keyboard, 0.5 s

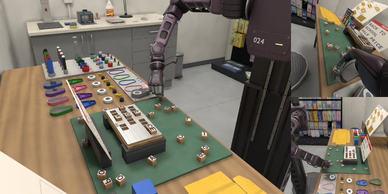R 71 461 896, 17 98 -5, -25 0 -97, 12, tips 12 22 104, 13 57 105, 5 36 62, -8 34 56, -18 33 50. Base. Camera 491, 0 46 89, 100 0 0

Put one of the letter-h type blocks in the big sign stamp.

> d1 f1 x5 thumb 1 4 0 index 0 -3 0
